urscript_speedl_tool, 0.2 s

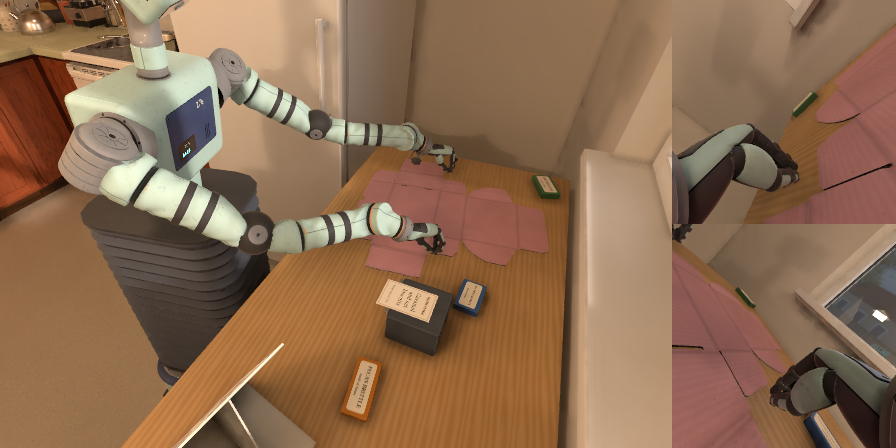R 242 682 725, 41 91 2, 91 -41 6, 0, tips 12 34 104, 18 42 105, 3 41 105. L 373 681 1118, 40 91 2, -91 40 -7, 0, tips 13 -33 105, 18 -43 106, 3 -42 105. Base. Camera 1497, -1 63 77, 100 2 0

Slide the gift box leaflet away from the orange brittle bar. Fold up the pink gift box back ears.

speedl(in_tool([-0.001, -0.002, -0.001, 0.00, 0.00, 0.00]), a=5) # right
rq_move(255) # right
set_thumb([0.000, 0.000, 0.000]) # right
set_index([0.000, 0.000, 0.000]) # right
set_middle([0.000, 0.000, 0.000]) # right
speedl(in_tool([0.000, 0.000, 0.000, 0.00, 0.00, 0.00]), a=5) # left
rq_move(255) # left
set_thumb([0.002, -0.036, -0.016]) # left
set_index([-0.002, 0.034, -0.014]) # left
set_middle([0.000, 0.014, -0.007]) # left
set_base([0.000, 0.000, 0.00])
